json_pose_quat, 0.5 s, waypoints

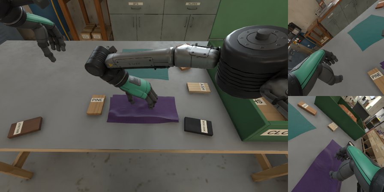R 485 12 840, 0 -3 -100, 3 -100 3, 50, tips 15 15 124, 21 80 125, 4 79 126, -13 80 121, -28 82 109. L 568 295 998, 0 1 -100, -100 0 0, 50, tips 15 -14 125, 21 -79 126, 4 -79 125, -12 -80 122, -28 -81 109. Base. Head 0 38. Camera 167 0 1234, 66 0 -75, 0 -100 0
{"right": {"position": [0.485, 0.012, 0.840], "rotation": [0.014, 1.000, 0.016, -0.002], "gripper": 0.050, "thumb": [0.015, 0.015, 0.124], "index": [0.021, 0.080, 0.125], "middle": [0.004, 0.079, 0.126], "ring": [-0.013, 0.080, 0.121], "little": [-0.028, 0.082, 0.109]}, "left": {"position": [0.568, 0.295, 0.998], "rotation": [0.002, -0.709, 0.706, 0.004], "gripper": 0.050, "thumb": [0.015, -0.014, 0.125], "index": [0.021, -0.079, 0.126], "middle": [0.004, -0.079, 0.125], "ring": [-0.012, -0.080, 0.122], "little": [-0.028, -0.081, 0.109]}, "base": [0.000, 0.000, 0.000], "head": [0.000, 0.663]}

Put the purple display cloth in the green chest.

{"right": {"position": [0.485, 0.008, 0.838], "rotation": [0.010, 1.000, 0.020, -0.002], "thumb": [0.015, 0.014, 0.124], "index": [0.022, 0.079, 0.126], "middle": [0.004, 0.080, 0.126], "ring": [-0.013, 0.080, 0.122], "little": [-0.028, 0.081, 0.109]}, "left": {"position": [0.569, 0.295, 0.998], "thumb": [0.015, -0.015, 0.125], "little": [-0.028, -0.082, 0.109]}, "head": [-0.002, 0.664]}
